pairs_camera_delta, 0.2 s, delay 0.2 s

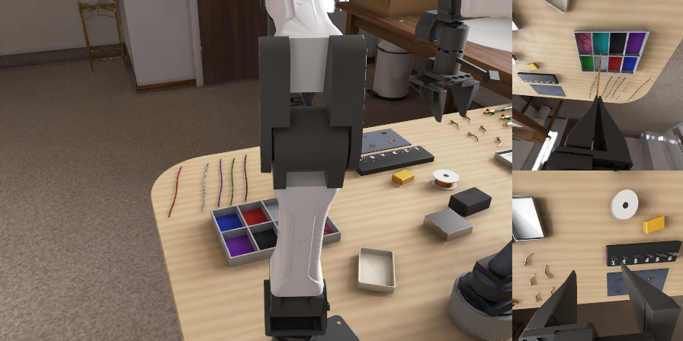R 456 -130 1051, -2 88 48, -89 20 -40, 75. L 52 -65 737, 2 58 81, -99 10 -5, 3. Camera 564, -1 -85 -52

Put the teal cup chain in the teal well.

R: position x=+0 y=+0 z=+0 | L: position x=+13 y=+4 z=-6 rotation rx=+0.1 ry=+0.7 rz=-0.7 grip=-1
